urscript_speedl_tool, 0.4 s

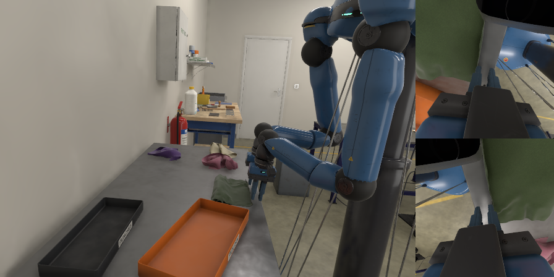R 220 445 1045, -9 100 0, -99 -9 8, 17. L 210 445 911, -9 100 0, 99 9 -8, 17. Base. Camera 469, 1 24 97, 100 -5 0

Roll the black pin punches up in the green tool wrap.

speedl(in_tool([-0.025, 0.066, -0.078, -0.08, -0.01, 0.00]), a=5) # right
rq_move(100) # right
speedl(in_tool([-0.024, -0.067, -0.077, 0.09, 0.00, 0.00]), a=5) # left
rq_move(99) # left
set_base([0.000, 0.000, 0.000])
